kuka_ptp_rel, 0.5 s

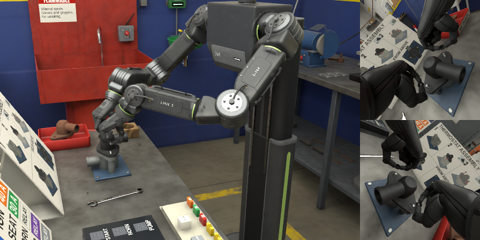R joints 32 29 -42 99 25 -70 29, 553 -129 110, -1 0 -100, 97 25 -1, 4, tips 15 27 90, 16 49 92, 5 38 54, -8 35 49, -18 34 44. L joints 46 14 -57 81 34 -62 17, 573 -20 110, -1 0 -100, -81 58 1, 3, tips 14 -27 90, 15 -49 92, 5 -38 54, -9 -35 49, -18 -34 44. Torso joints 860. Base. Camera 991 1117 624, -48 -81 -34, -86 51 1

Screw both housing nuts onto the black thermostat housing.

R: PTP_REL {A1 0.11, A2 -0.08, A3 0.02, A4 -0.20, A5 0.07, A6 0.03, A7 -0.10}
R: GRIP(0.0)
L: PTP_REL {A1 0.02, A2 -0.13, A3 0.00, A4 -0.23, A5 -0.01, A6 0.08, A7 -0.06}
L: GRIP(0.0)
